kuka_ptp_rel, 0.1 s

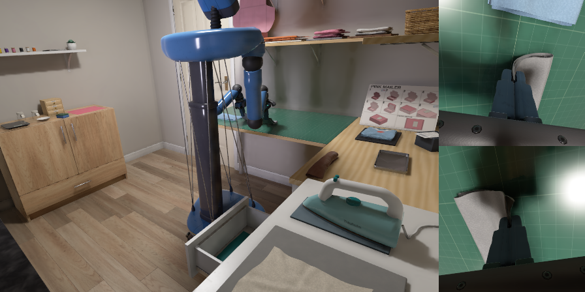R joints -23 3 122 -6 -109 -72, 449 -79 861, 27 1 -96, -96 -4 -27, 3. L joints -15 -2 126 -5 -107 -76, 447 138 861, 31 1 -95, 95 2 31, 5. Torso joints 624. Base. Camera -1177 -1094 1380, 68 64 -36, 66 -75 -6

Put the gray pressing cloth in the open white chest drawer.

R: PTP_REL {A1 0.00, A2 0.03, A3 0.67, A4 -0.38, A5 -0.03, A6 0.04}
R: GRIP(0.0)
L: PTP_REL {A1 -0.02, A2 0.29, A3 0.41, A4 0.00, A5 -0.43, A6 -0.28}
L: GRIP(6.6)
